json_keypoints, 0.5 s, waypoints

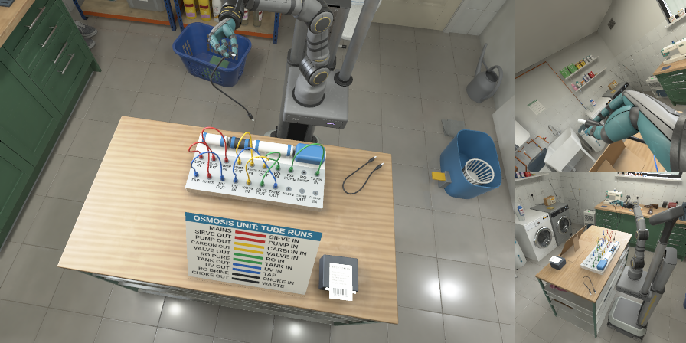R 427 -269 588, 82 56 -11, 56 -83 0, 2, tips 13 29 105, 13 50 106, 6 38 52. Base. Camera 1064 -120 1191, -45 -4 -89, -14 99 2
{"arm": {"points": [328.7, -335.9, 600.7, 421.0, -259.6, 587.7, 433.6, -278.0, 587.7], "thumb": [13.3, 28.7, 104.8], "index": [13.0, 49.8, 105.8], "middle": [5.6, 37.6, 52.4]}, "base": [0.0, 0.0, 0.000]}

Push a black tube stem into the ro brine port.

{"arm": {"points": [327.7, -335.3, 601.1, 420.7, -259.9, 588.2, 431.9, -276.4, 588.2], "thumb": [14.3, 40.9, 100.6], "index": [15.0, 36.8, 101.1], "middle": [5.6, 37.4, 52.3]}, "base": [-0.4, 126.6, 0.000]}
